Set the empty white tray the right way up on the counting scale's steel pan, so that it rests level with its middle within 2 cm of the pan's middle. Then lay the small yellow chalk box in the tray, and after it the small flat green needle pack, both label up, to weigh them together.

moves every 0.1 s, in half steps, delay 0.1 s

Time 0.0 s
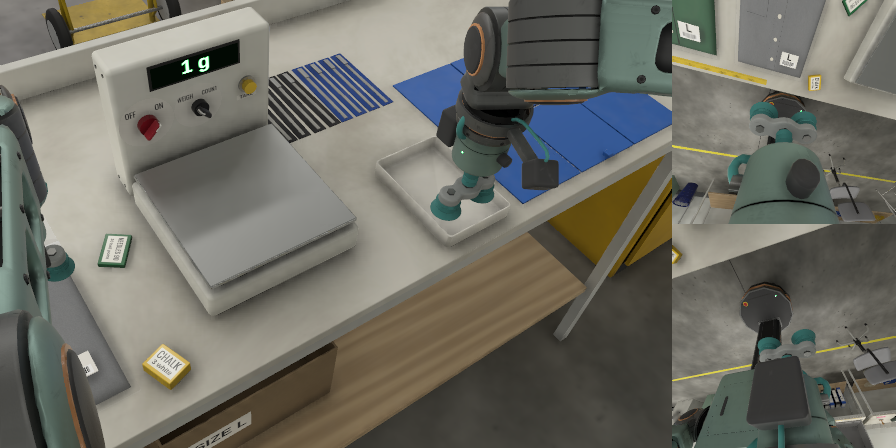C549 R549625371499600500581500558040e613557340 L443638347501600499582500557040e474564274

hold
R505510509
R511524524
R515542545
R523558560
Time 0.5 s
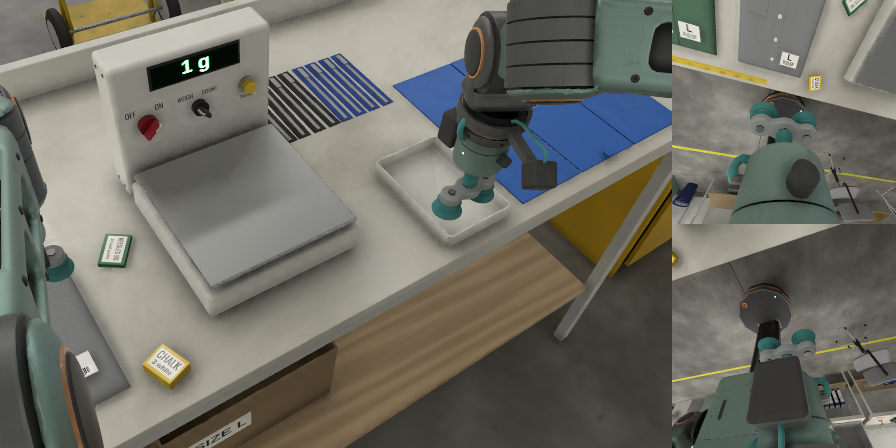C549 R551630377499600500581501558040e613559344 L443638346501600499582500557040e474564274

R526564567
R526566569
R526566569
R526566569
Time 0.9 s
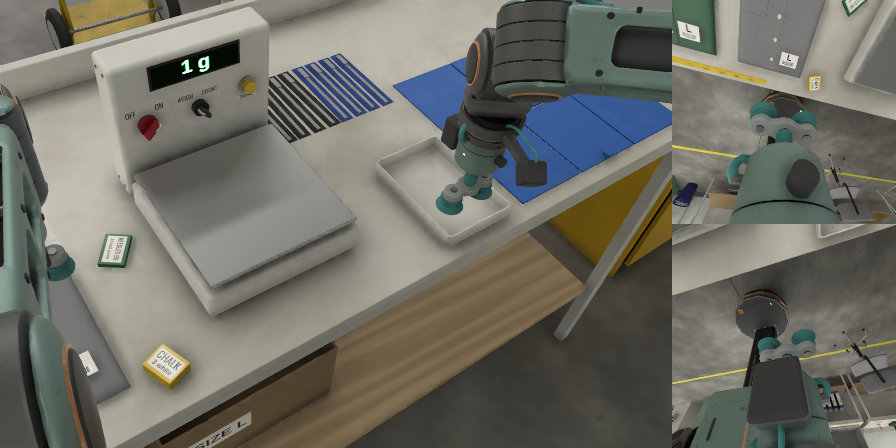C549 R557645392499600500581501558040e613566352 L443638347501600499582500557040e474564275

R528566567
R528566569
R528566569502502498500
R526566569
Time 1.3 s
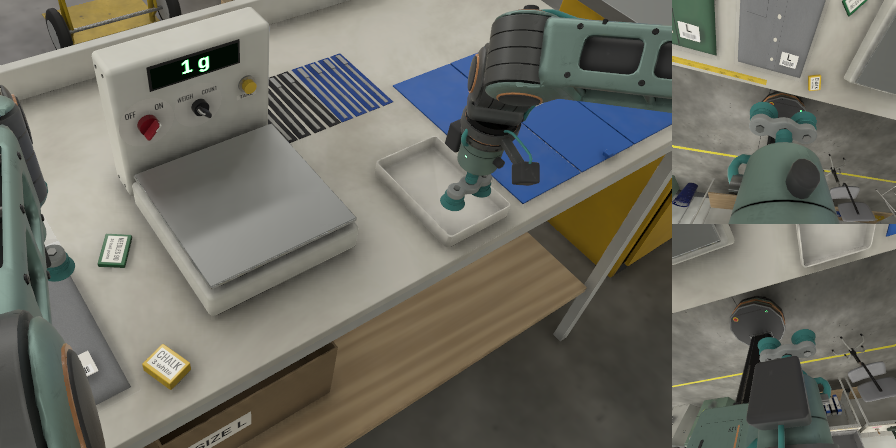C549 R563660407500600500582500557040e610575360 L443638347501600499582500557040e474564274

R524566568
R526566569
R526566569
R526566569
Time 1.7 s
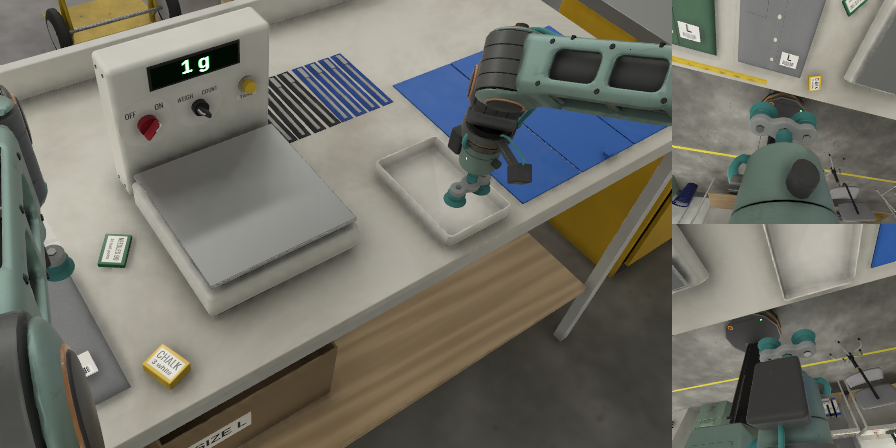C549 R568674423500600500582500557040e605586368 L443638347501600499582500557040e474564274

R526564569
R524564568
R522556558
R517544545
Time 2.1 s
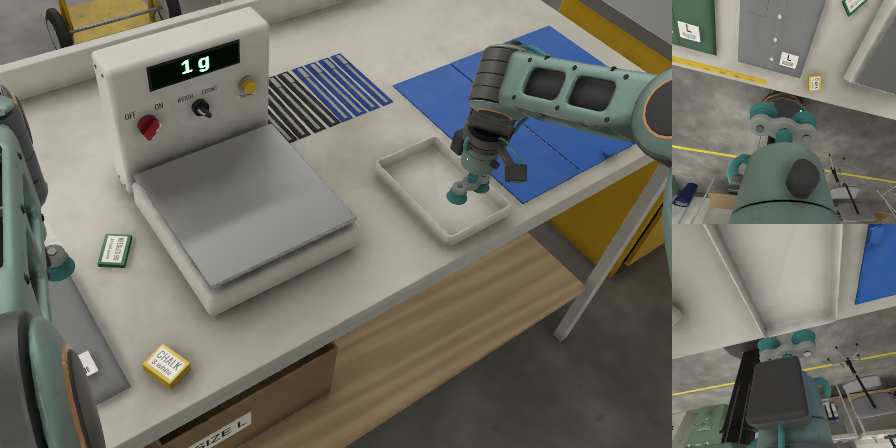C549 R573688437500600499582500557040e598599375 L443638347501600499582500557040e474564274

R510524528
R503508509
hold
hold
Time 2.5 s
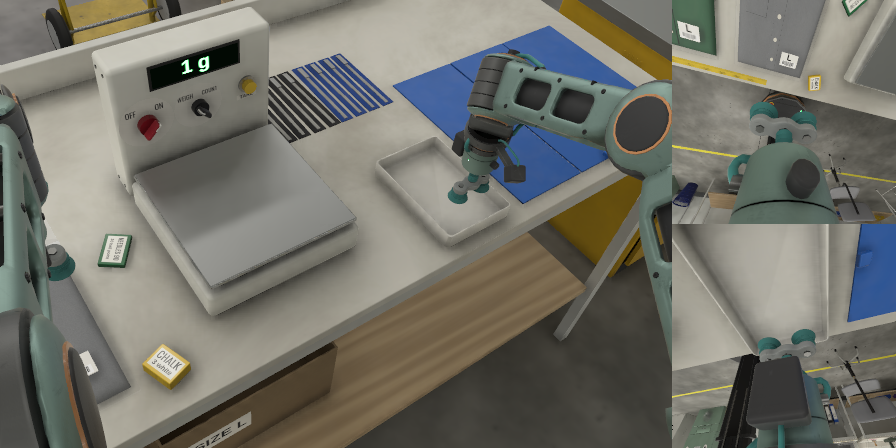C549 R575691441500600500582500557040e597603376 L443638347501600499582500557040e474564275

R498502502
R495522503
R491542503500500500460
R493548503500498500500
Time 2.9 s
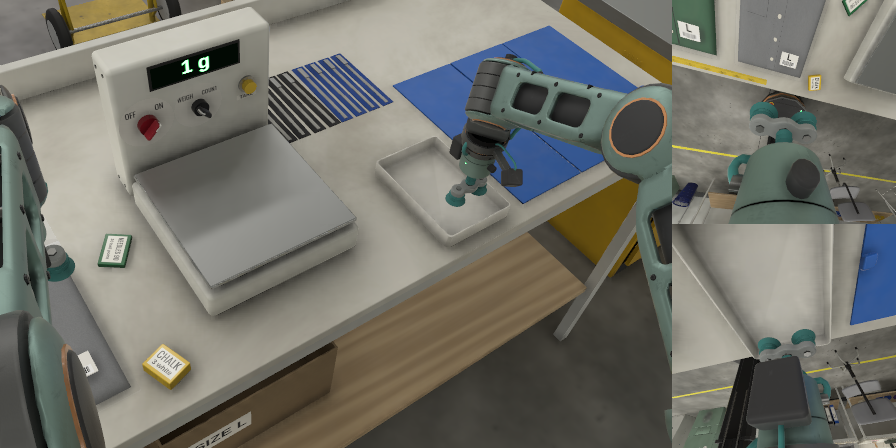C549 R574696441500600500582500557040e596607377 L443638347501600499582500557040e474564275

R498548502
R500538500
R500526498
R500512498
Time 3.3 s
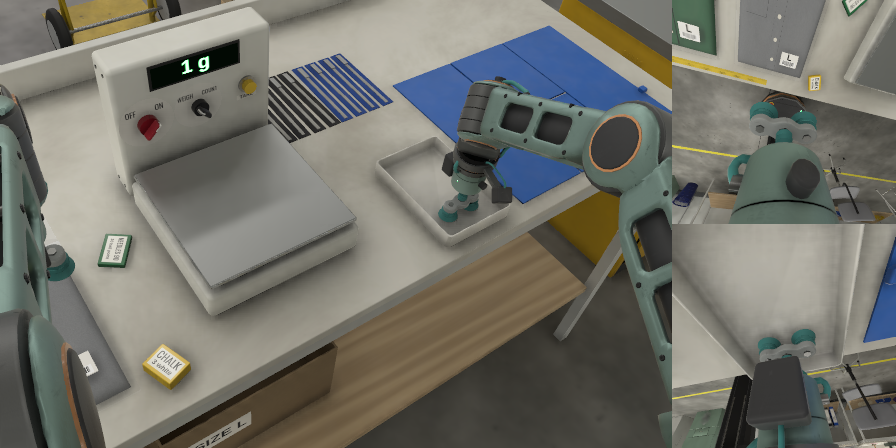C549 R573705441500600500581500558000e595612378 L443638347501600499582500557040e474564275

hold
hold
R500502500
hold
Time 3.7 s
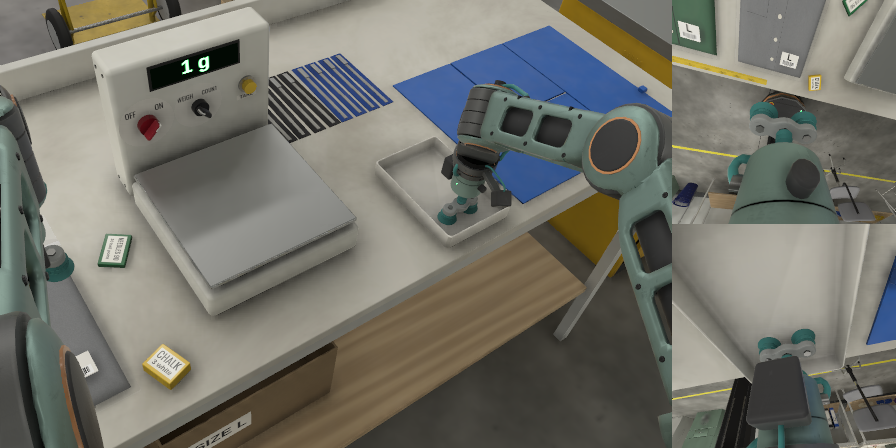C549 R573705441500600500581500558000e595613378 L443638347501600499582500557040e474564275

hold
R498474500 L500500500
R490446499e501470494
R469426491
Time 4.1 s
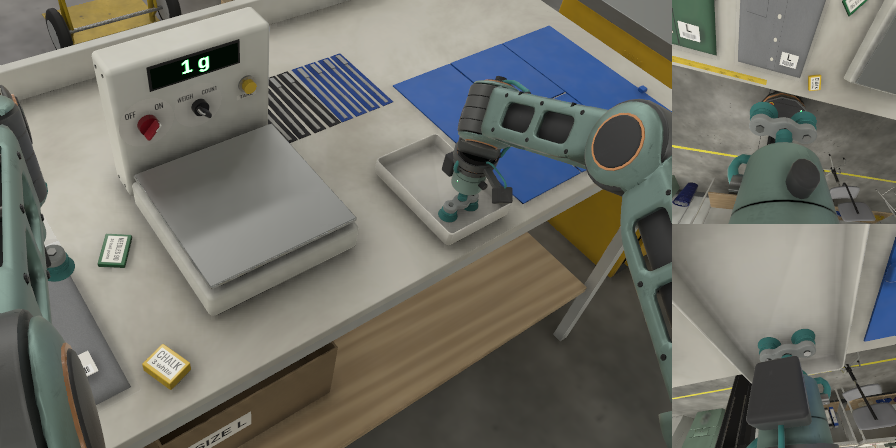C549 R572699441500600500581500558000e595609377 L443638347501600499582500557040e474564274

R446420484
R423430476
R409450474
R401466471
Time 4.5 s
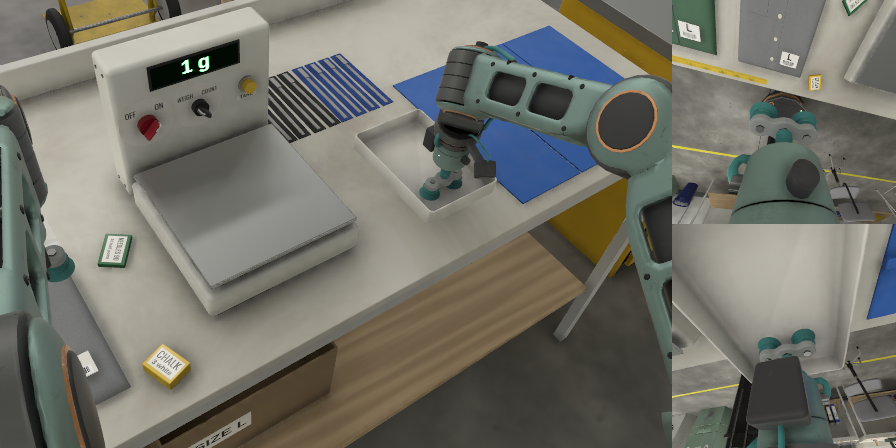C549 R557685436500600500581500558000e588600374 L443638346501600499582500557040e474564274

R399476471
R398484468
R396488468
R396492468
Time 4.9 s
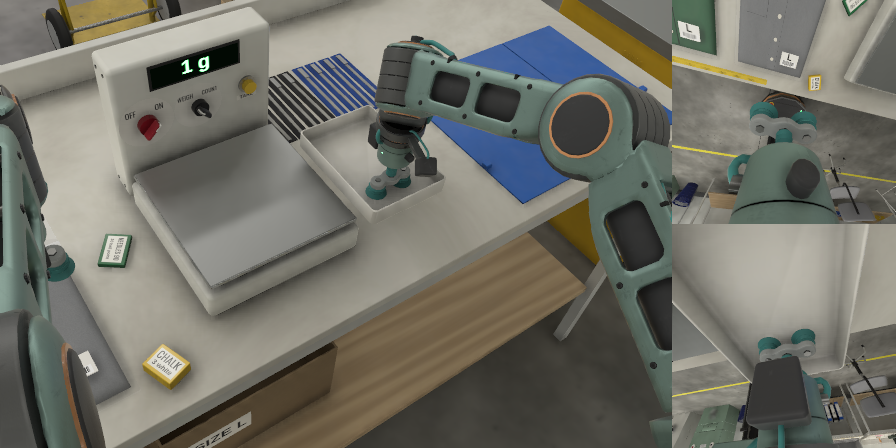C549 R534681429500600500582500558000e573599370 L443638347501600499582500557040e474564275

R395496470
R397498470
R398498468
R398500468e419546463
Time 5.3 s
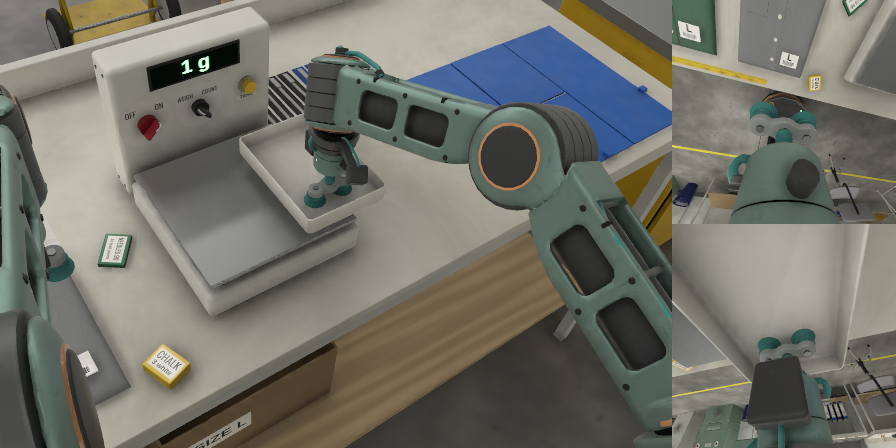C549 R511680422500600500581500558000e556605364 L443638347501600499582500557040e474564274

R400504469
R417510475
R444514483
R471510492
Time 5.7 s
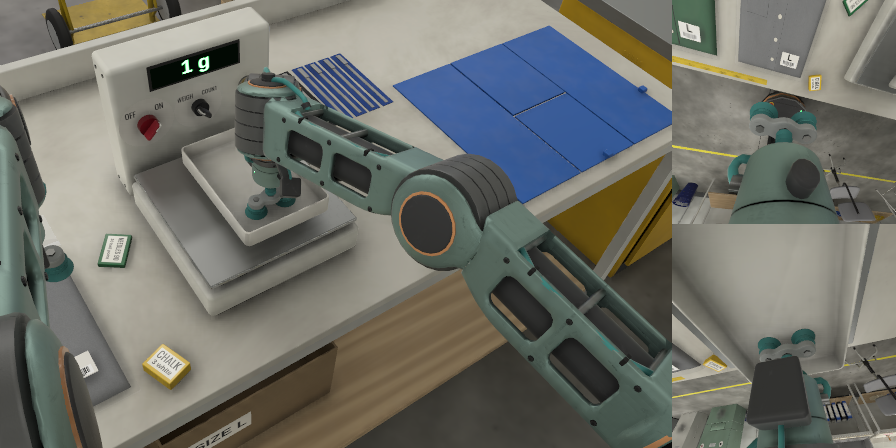C549 R493682416501600500581500558000e541617356 L443638346501600499582500557040e474564274

hold
R502500502
hold
R500502500
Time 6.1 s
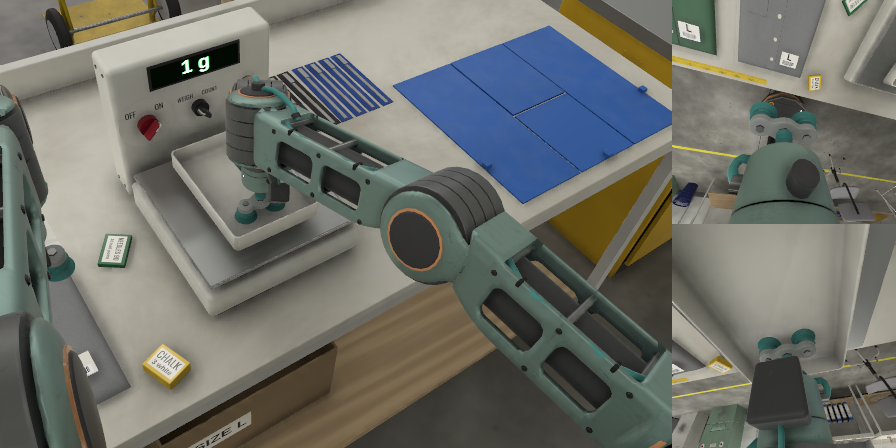C549 R492683415500600500581500558000e541618355 L443638347501600499582500557040e474565274

R500510502
R501518504
R501520504
R500516502
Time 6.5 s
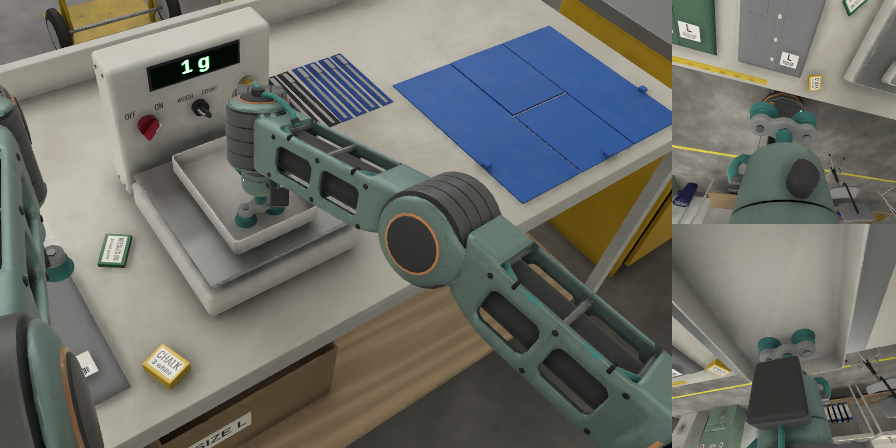C549 R492686416500600500581500558000e540620356 L443638347501600499582500557040e474565274

R500510500
R500508498500500500530
hold
hold
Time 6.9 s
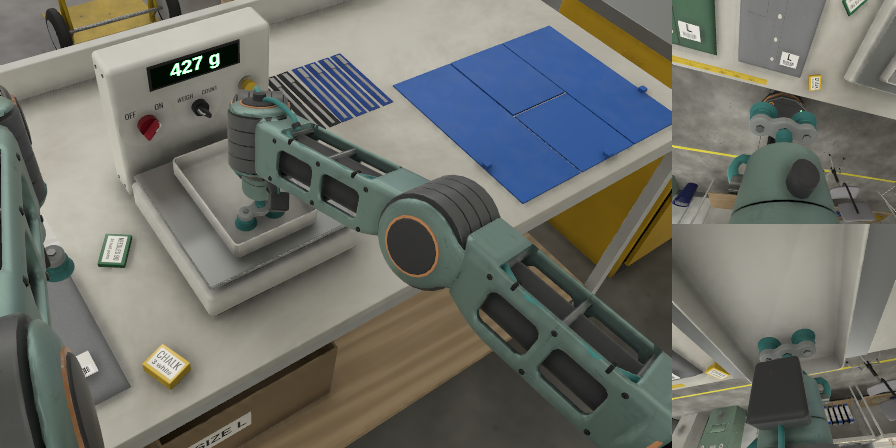C549 R492687416500600500582500558000e541621356 L443637346501600499582500557040e474564274

hold
hold
hold
hold
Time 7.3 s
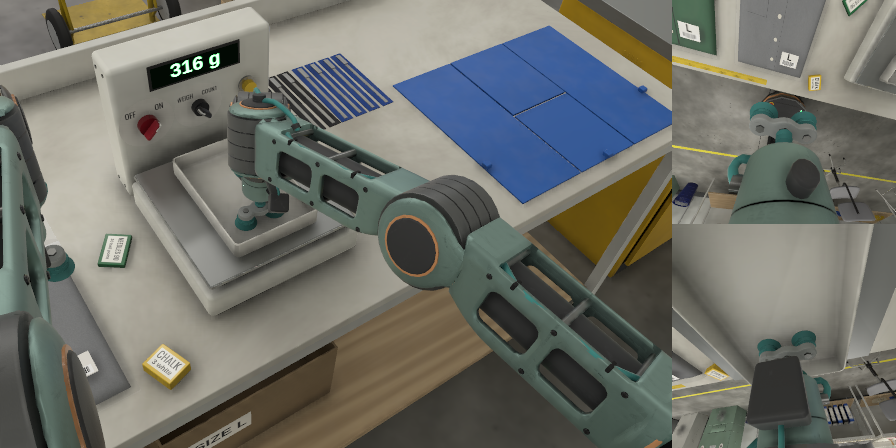C549 R492688416500600500581500558040e541621356 L443638347501600499582500557040e474565274

hold
hold
R500478498 L491484495
R497452493500498500500 L482466487
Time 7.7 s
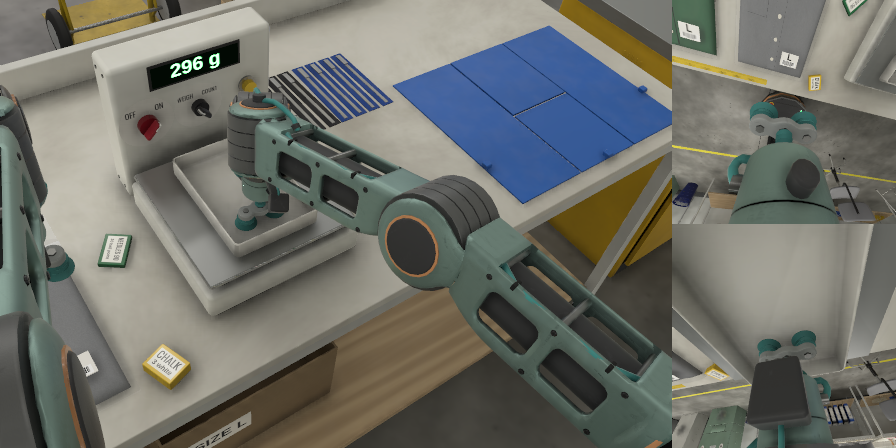C549 R492686416500600500581500558040e541620356 L442636346501600499582500557040e474564274

R487434476500490500500 L473450480
R477430452500480500500 L467440475
R466448430500478500500e494438475 L473446478502500500500
R458476417500478500500e492454474 L480462485
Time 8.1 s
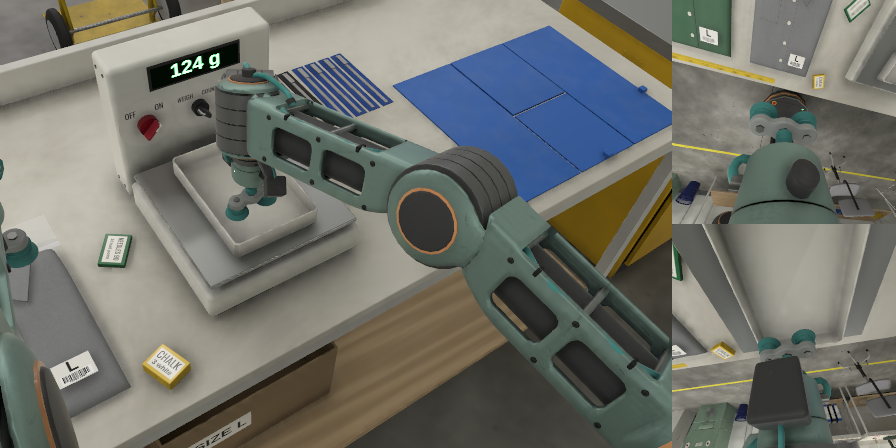C549 R488673406499600501574500567040e540606352 L436625342501600500582500558040e473561269

R455498412498476498500e492462474 L489482494
R455512412498476498500e488472474
R456520415498478500500e489484480 L500500500
R457524413500478502500e485494481
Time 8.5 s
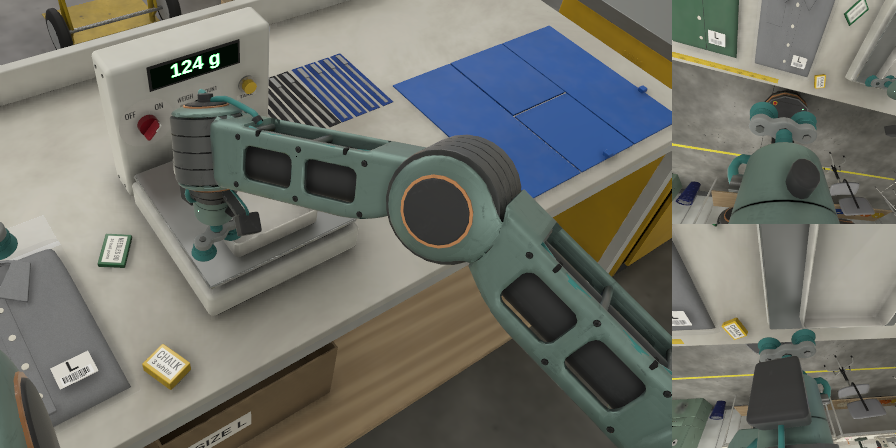C549 R478675387500600500561500579040e538600347 L435623341501600500582500557040e473560268

R457524413500476502500e483498479
R456526415498476500500
R456526415498478500500
R458526417500478500500
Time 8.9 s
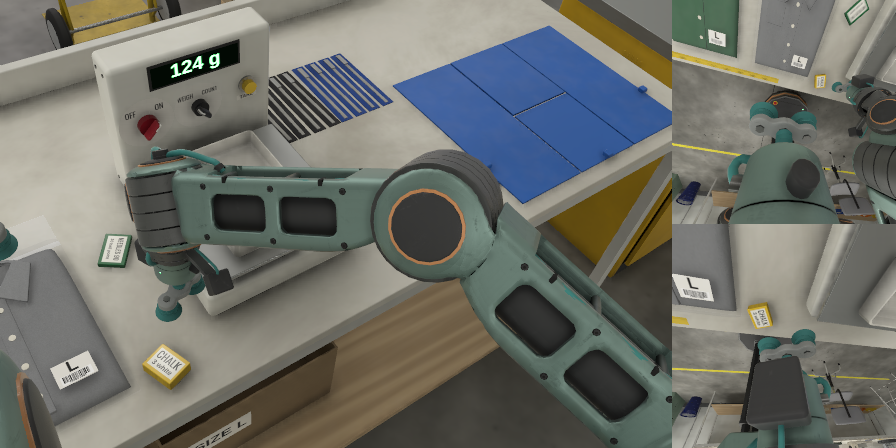C549 R468681367500600500546500589040e533600341 L435623341500600500582500557040e473560268

R466520432500478500500
R475514450500478500500
R488508474
R497502493500496502500
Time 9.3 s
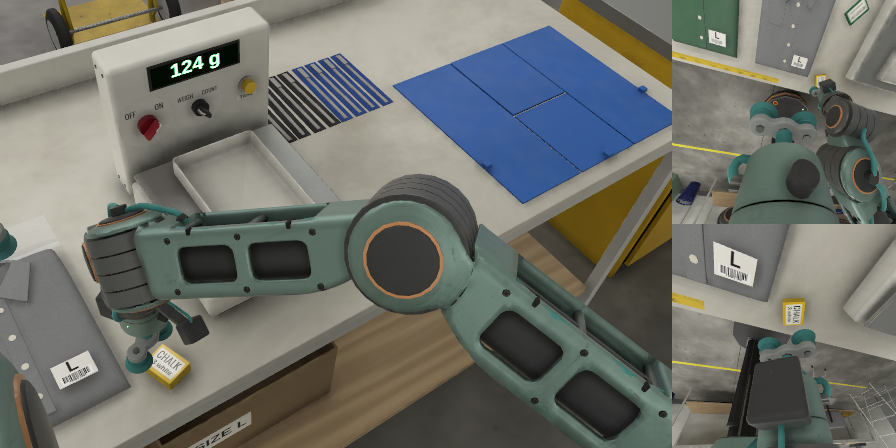C549 R462684356501600501533499595040e529601335 L435623341500600500582500557040e473560268

hold
hold
R502520498
R505540497
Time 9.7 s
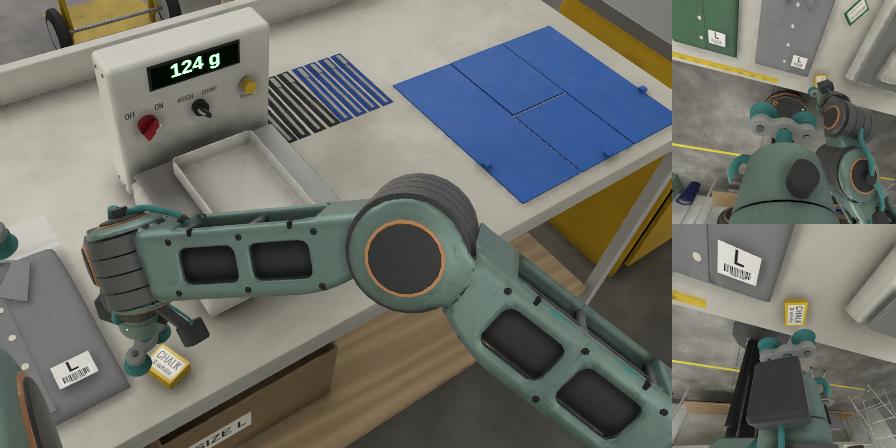C549 R463686356500600501532500595040e529602336 L435623341500600500582500557040e473560268

R505550497
R504552499500500500460
R504548499
R500540498
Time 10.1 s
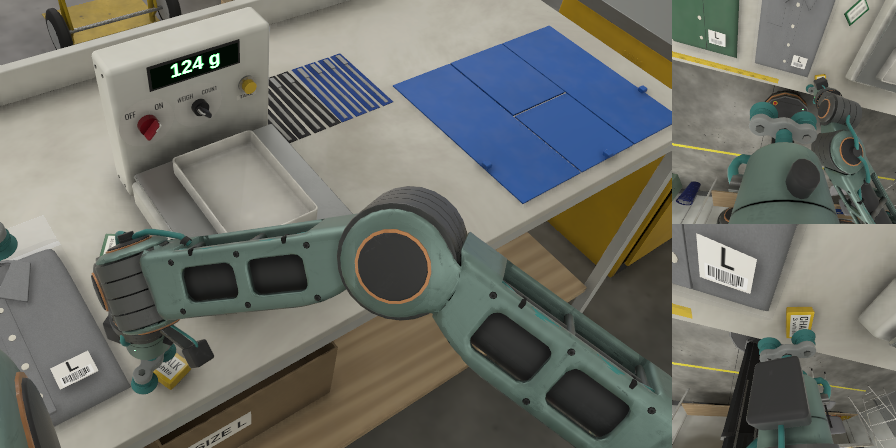C549 R463697356500600500532500595000e528608338 L435623341500600500582500557040e473560268

R500530498
R500520498500500500500
R500510500
hold
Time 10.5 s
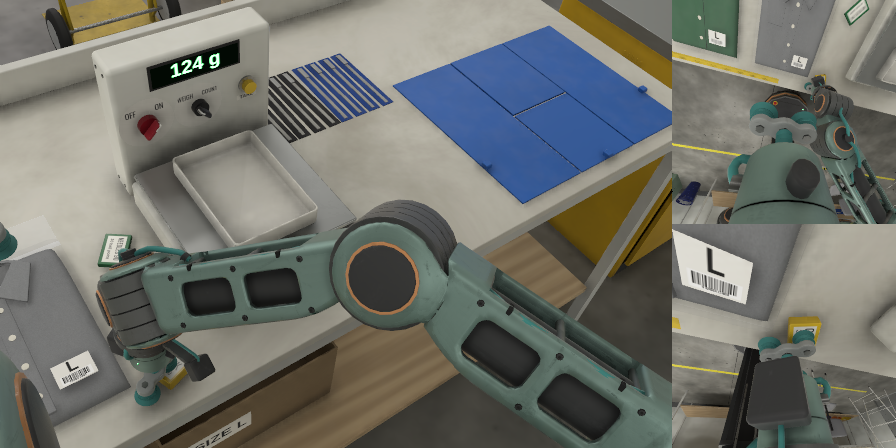C549 R463701356500600501532499595000e527611337 L435623341500600500582500557040e473560268

hold
hold
R502478502
R501452504
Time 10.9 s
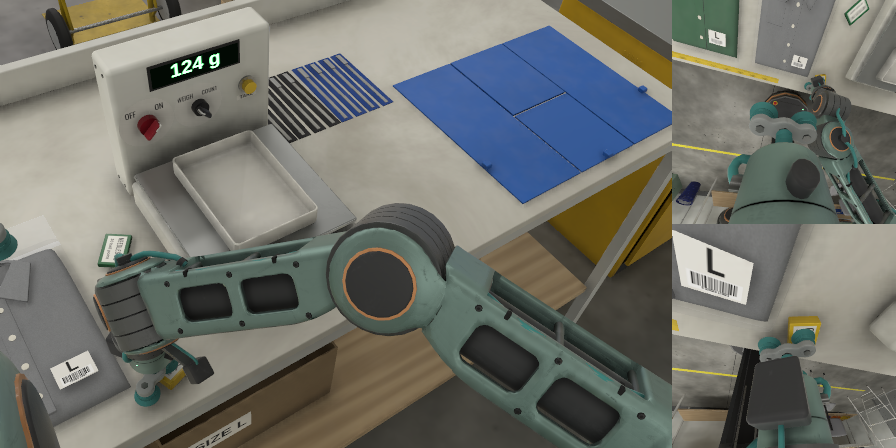C549 R463700356501600503532497595000e527610337 L435623341500600500582500557040e473560268

R506428511493504503500
R515416522494510501500
R522416540494512501500
R530428555494512501500
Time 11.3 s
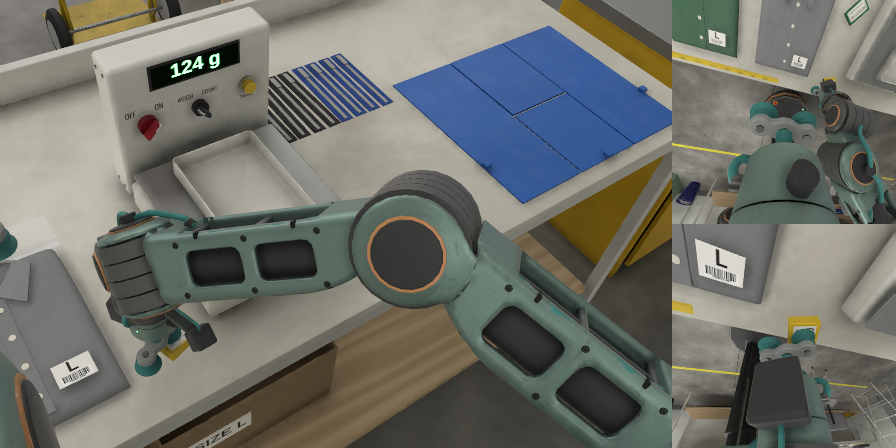C549 R466683361501600503538497593000e532599338 L435622341500600500582500557040e473560268

R537442566494512501500
R543456575493512503500
R547466580493512503500
R548476582496512501500e529504537
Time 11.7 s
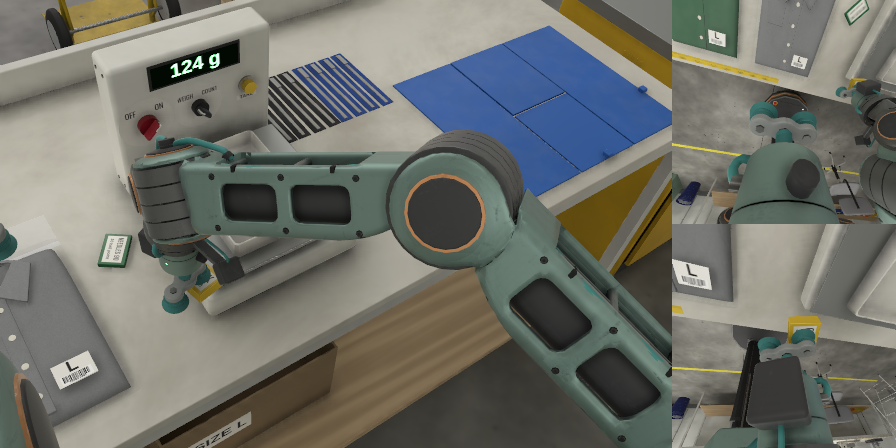C549 R475672377501600502546498589000e539593343 L435623341500600500582500557040e473560268

R546484584496512501500
R546490586495512503500
R548492586495512503500
R550496584495512503500
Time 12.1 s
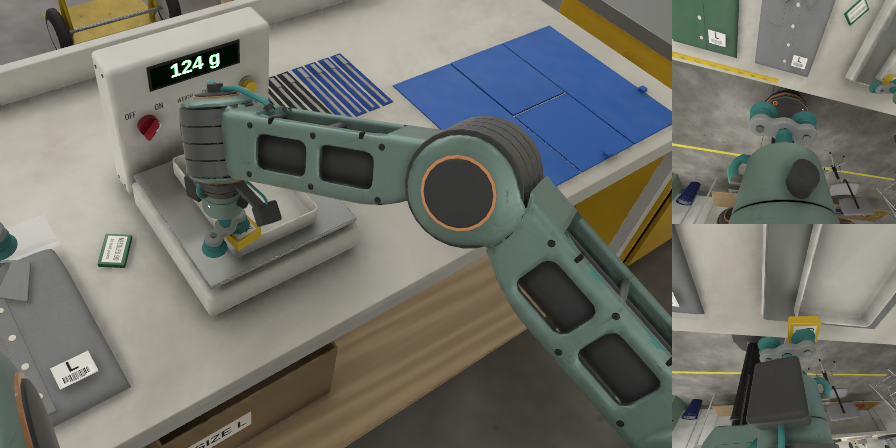C549 R486669396501600502554498584000e543596349 L435623341500600500582500557040e473560268

R550502584495510503500
R545510580495510503500
R533522560495512503500
R521528536497512504500
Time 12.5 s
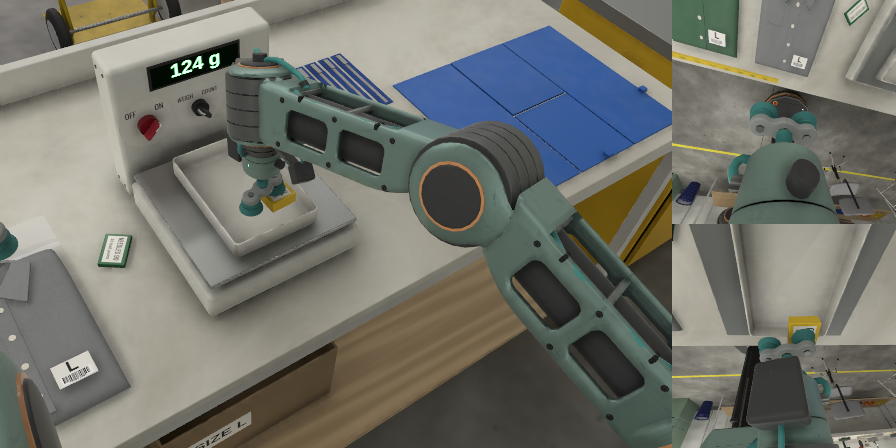C549 R495671413501600501561498579000e545603355 L435623341500600500582500557040e473560268

R508518515 L500500500
R502504502
R500498498493500505500
hold
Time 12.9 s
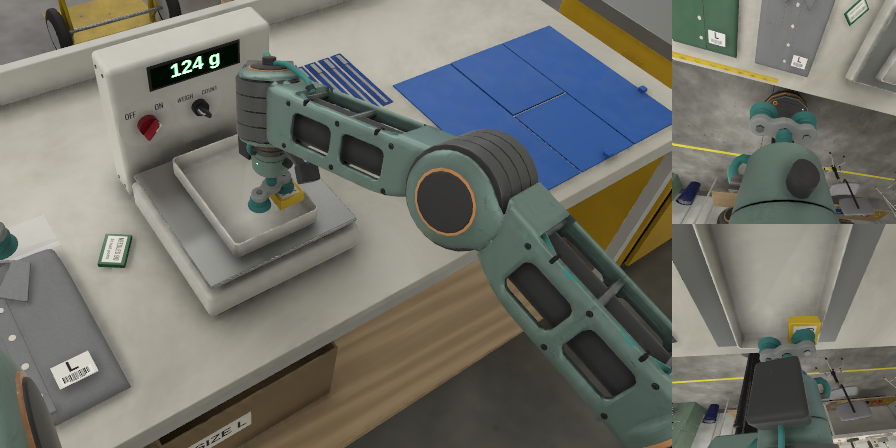C549 R496674415501600502563498577000e545605356 L435623341500600500582500557040e473560268

R500500500493500505500
hold
R500502500
R498514500495500505500
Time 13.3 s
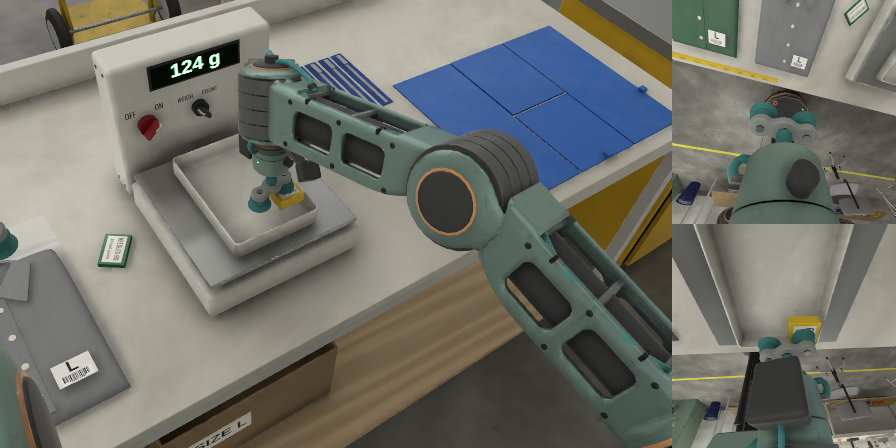C549 R496674415501600501563499577000e545606356 L435623341500600500582500557040e473560268

R498526502
R498532502
R500530500
R500524498
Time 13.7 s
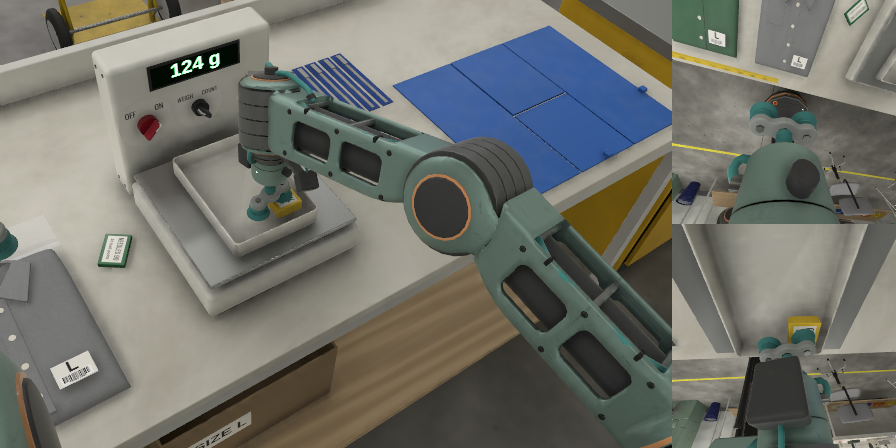C549 R496680415500600501563499577000e545609357 L435623341500600500582500557040e473560268

R500518500495498505500
R500512500
R502506500500500500530
R502506500
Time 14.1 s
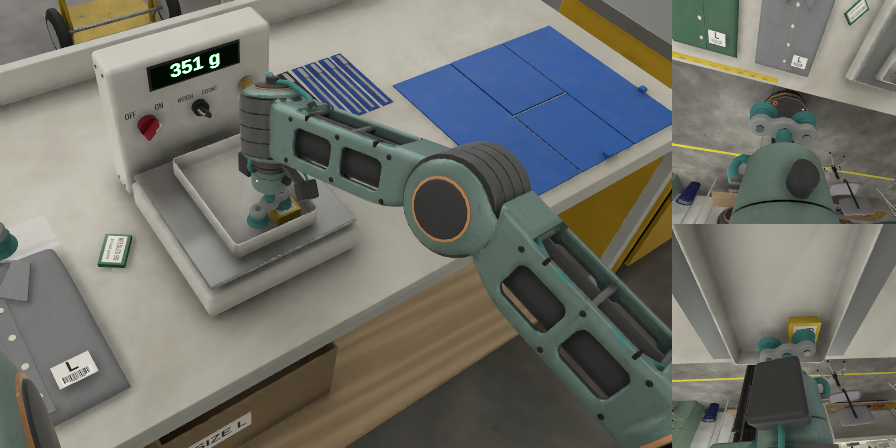C549 R496683415501600502563498578000e545610357 L435622341500600500582500557040e473560268

hold
R500504500
hold
hold
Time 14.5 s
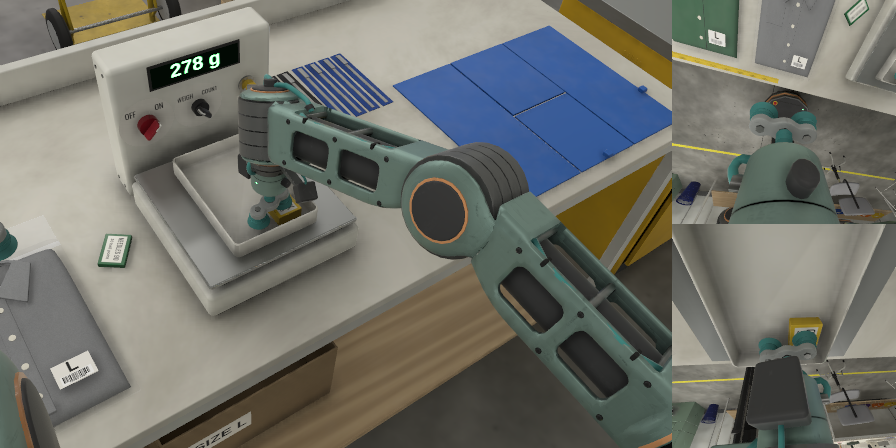C549 R496683415500600501563499578040e545611358 L435623341500600500582500557040e473560268

hold
hold
hold
R500478500
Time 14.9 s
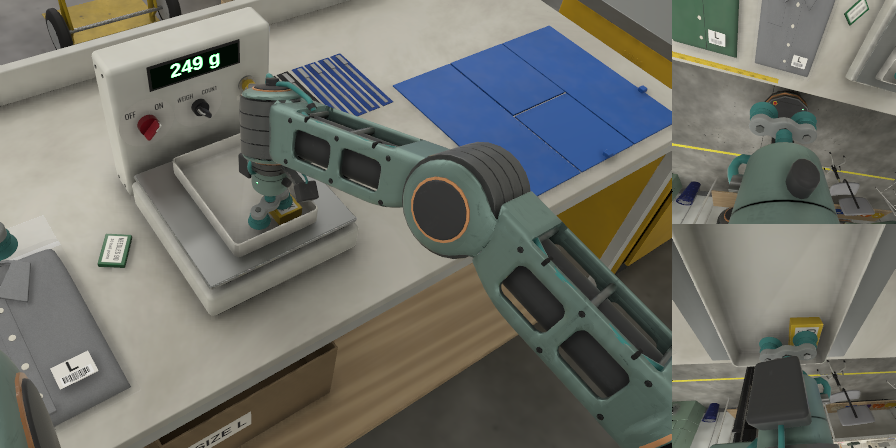C549 R496683415500600501563500578040e545611358 L435623341500600500582500557040e473560268

R496454499
R475436494507502507500
R451434489514502514500
R428454483518502517500e489482482
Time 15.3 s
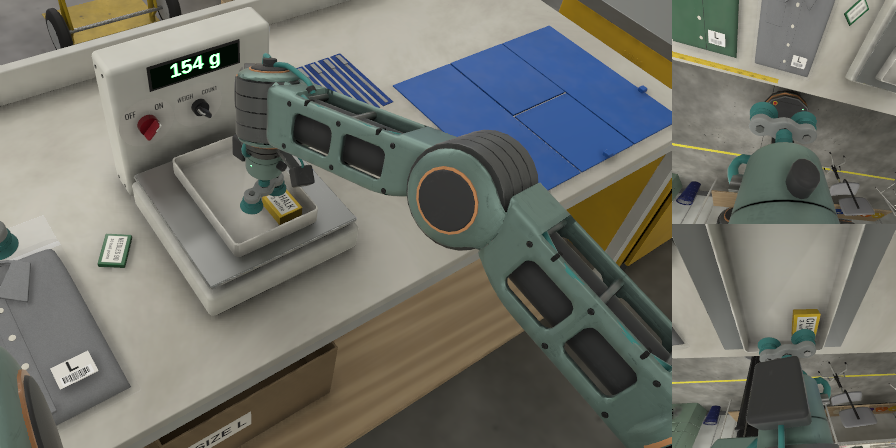C549 R490671414495600506564499577040e545603355 L435623341500600500582500557040e473560269

R410480480519504519500e475506480
R404496481519504521500
R404502481521502521500
R404504479521502521500
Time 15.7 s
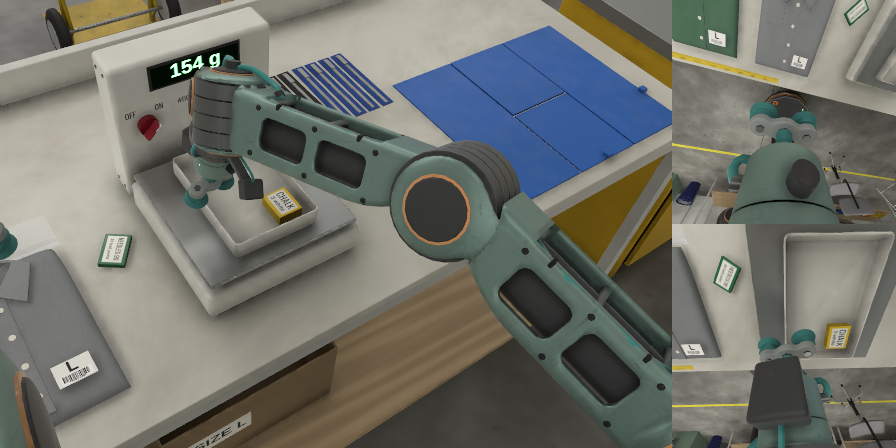C549 R470669409480596521566497575040e539606350 L435623341500600500582500557040e473560269

R402504479521504521500
R403510483521504521500
R407522488521502521500
R419546498523502522500
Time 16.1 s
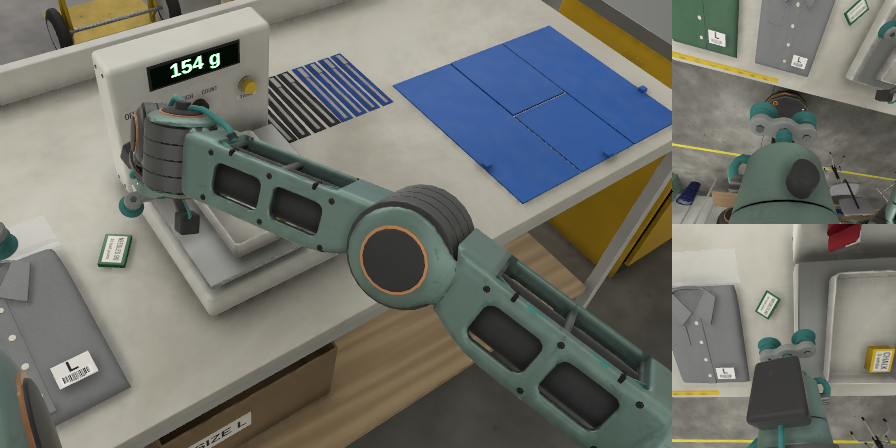C549 R449671405467588535568497573040e529617342 L435623341500600500582500557040e473560269

R440568509523504522500
R461582518521504521500
R478584523521502521500
R489568521517502519500
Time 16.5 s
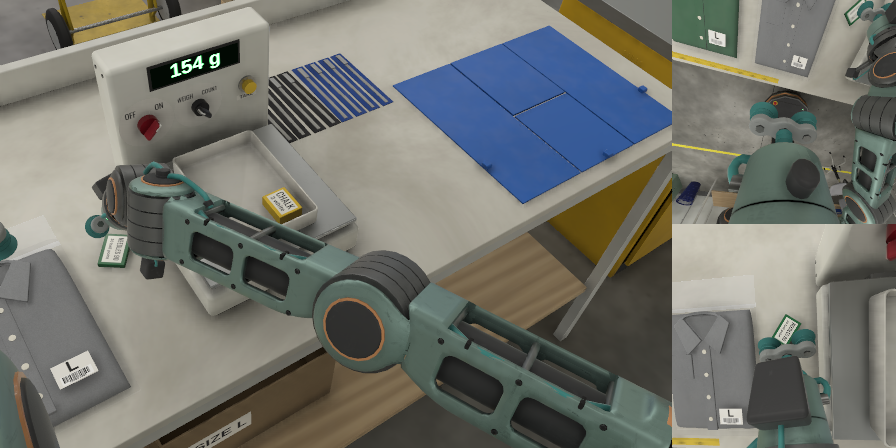C549 R440687409456575549571496571040e526634339 L435623341500600500582500557040e473560268

R494546513514502514500
R497524508
hold
hold
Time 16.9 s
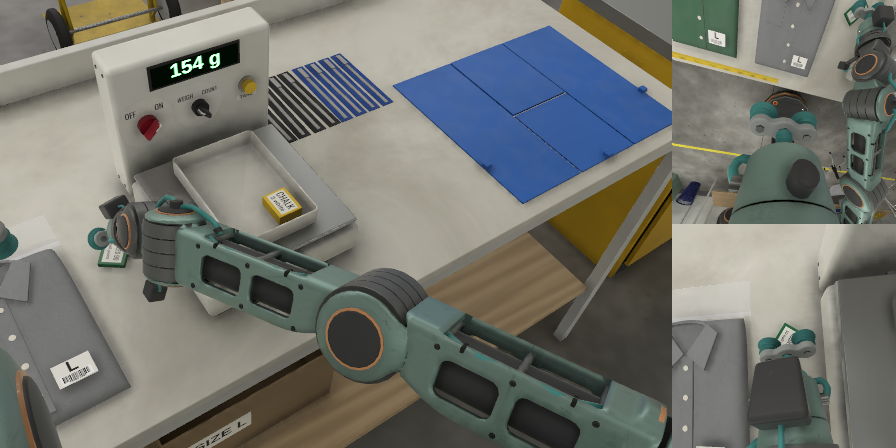C549 R439694410452569554572496570040e527639340 L435623341500600500582500557040e473560268

hold
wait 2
R501514504
R505528509e499538492
R503530507
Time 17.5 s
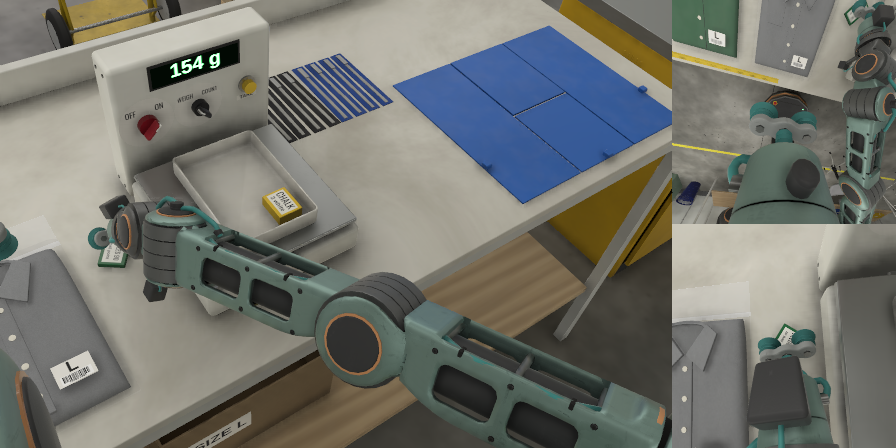C549 R439696411452569554572496570040e527644338 L435623341500600500582500557040e473560269

R501526506
R500520500
R500512500
R500506500
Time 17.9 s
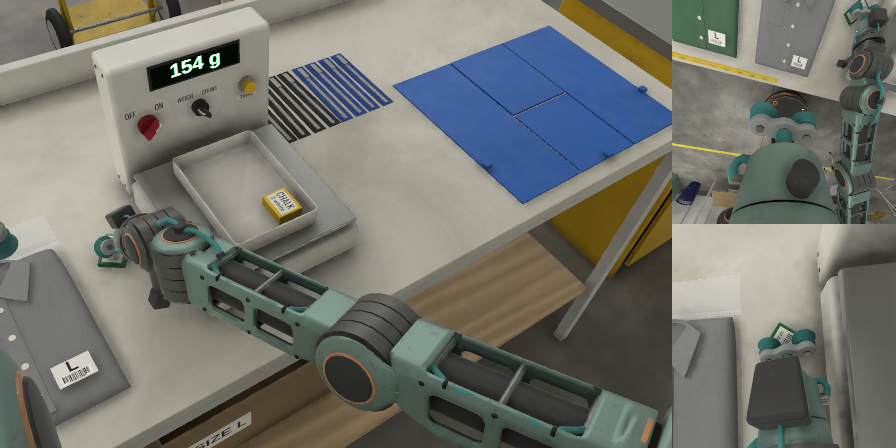C549 R440701412452569554572496570040e528650338 L435623341500600500582500557040e473560269

hold
hold
hold
R500502500
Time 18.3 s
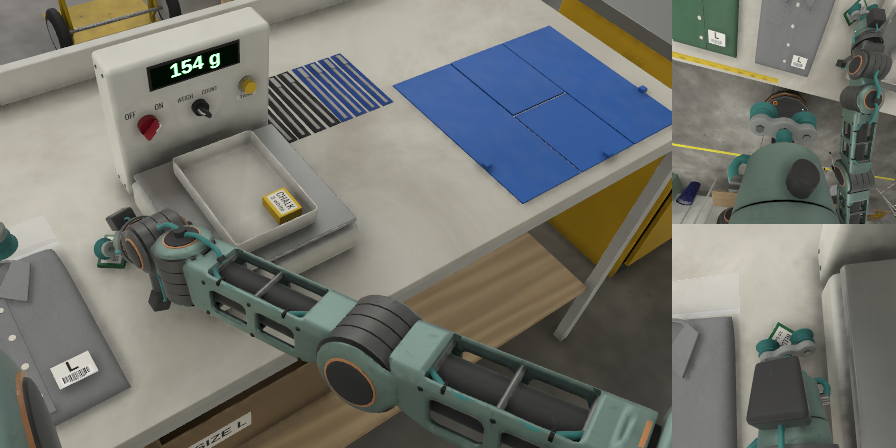C549 R440701412452569554572496570040e528650338 L435623341500600500582500557040e473560268

R502504500
R505506495497500495500e497482504
R508504487491500493500e495460507
R511502477486500488500
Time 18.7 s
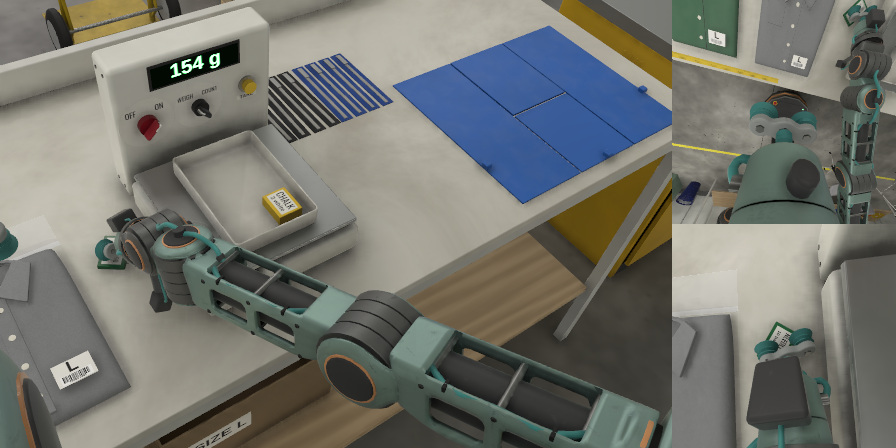C549 R441702411454572551572496570040e527646339 L435623341500600500582500557040e473560268

R516502472484500485500
R519502468482500483500
R523502467481500481500
R524504461477500480500
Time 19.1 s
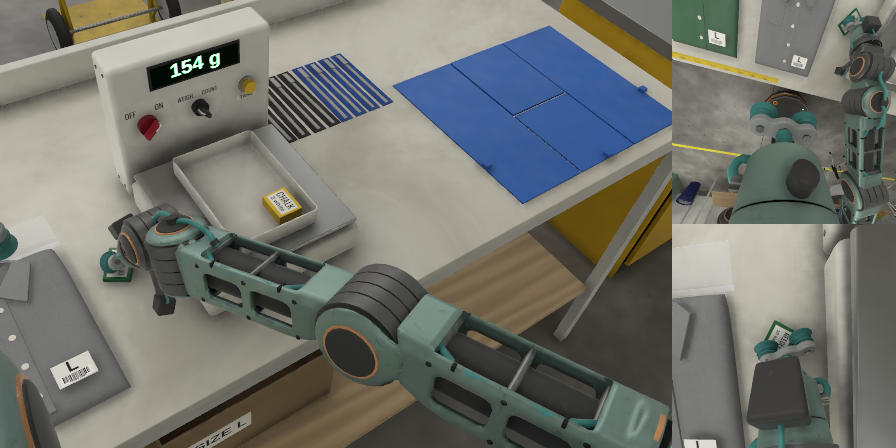C549 R445703404463583541571497570040e526636340 L435623341500600500582500557040e473560268

R527504457477500478500
R529504454477500478500
R529502454477500478500
R529504456477500480500
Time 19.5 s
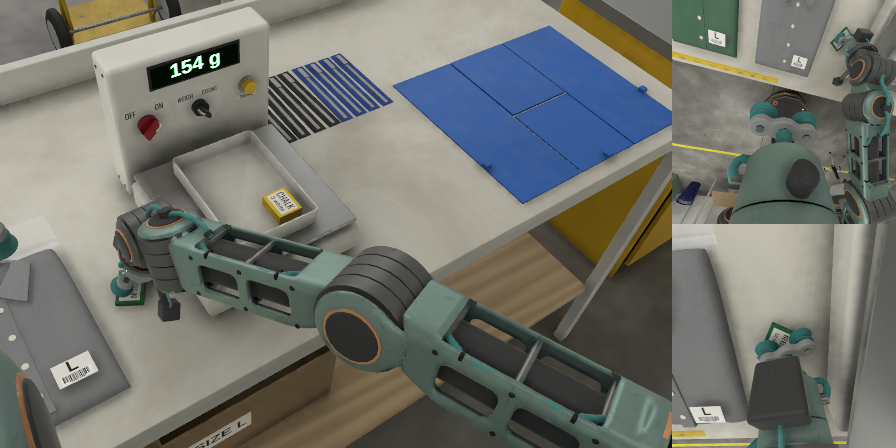C549 R451704394477594526571498571040e526630339 L435623341500600500582500557040e473560268

R527504456477500480500
R524504459481500481500
R522504463482500483500
R519502468486500488500
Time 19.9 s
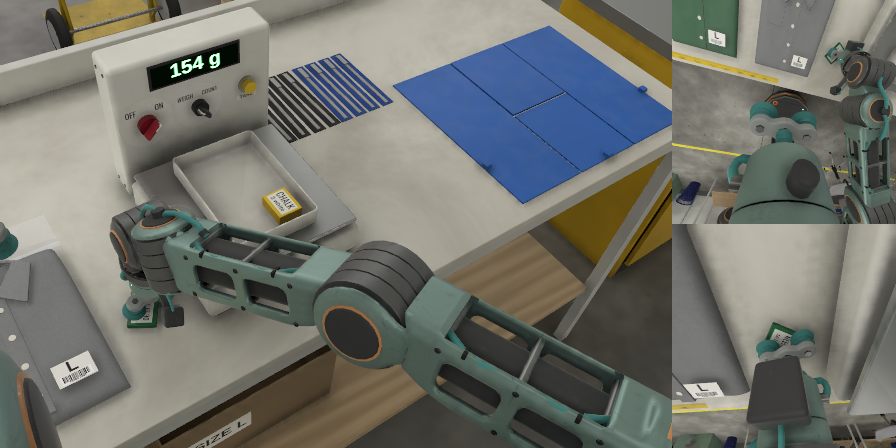C549 R456704385491599511570499571040e525628338 L435623341500600500582500557040e473560268

R516500476487500490500
R512490488489500490500
R509478497493500493500
R511474506493500495500
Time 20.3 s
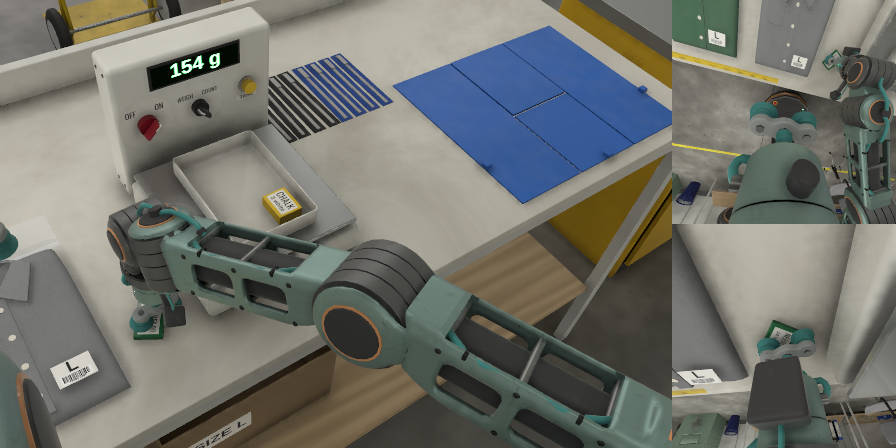C549 R459702382497600503570500571040e525626338 L435623341500600500582500557040e473560268

R517478509493500495500
R513486508497500495500
hold
hold
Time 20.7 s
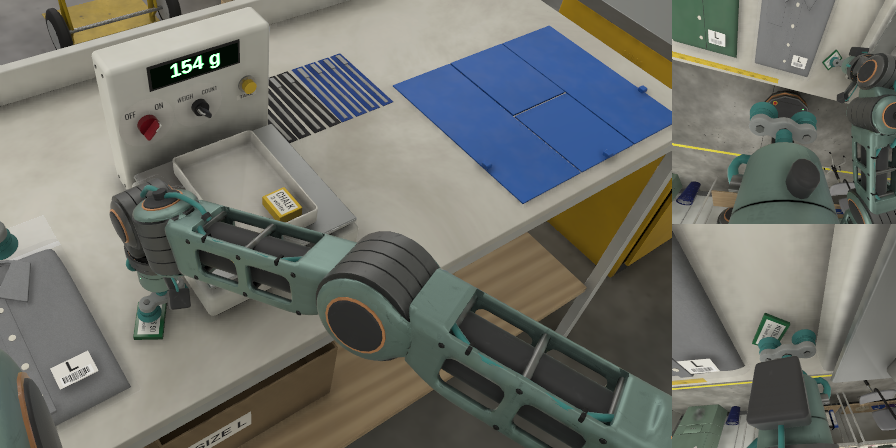C549 R461699384500600500570500571040e526626339 L435623341500600500582500557040e473560268

hold
R498510502
R495520503500500500460
R496524501
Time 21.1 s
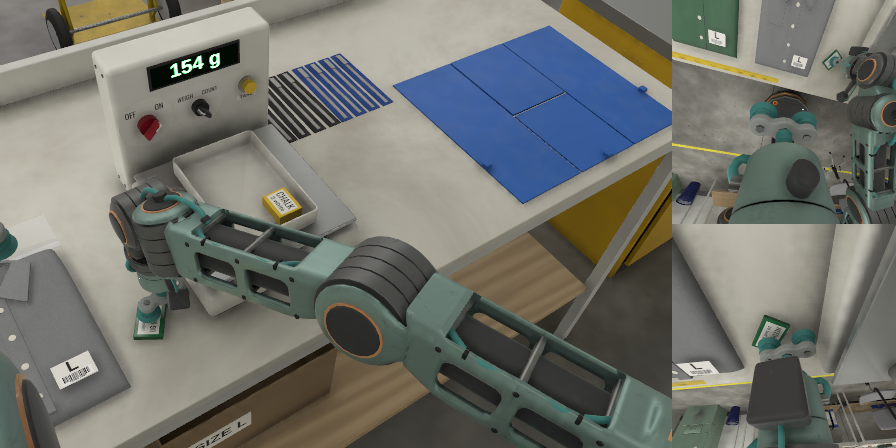C549 R461701384500600500570500571040e526629339 L435623341500600500582500557040e473560268

R498520502
R498514500
R500506500
hold
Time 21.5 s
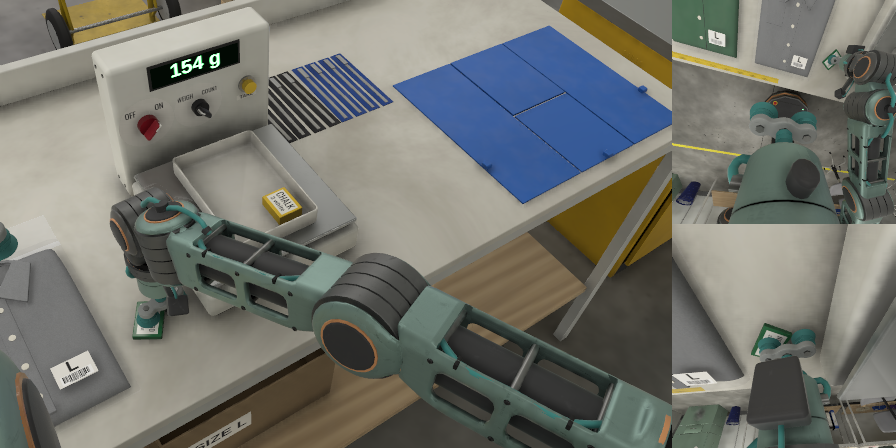C549 R460704384499600499570501571000e526633339 L435622341500600500582500557040e473560268

hold
R500476500
R502446500503496496500
R504414503505488497500
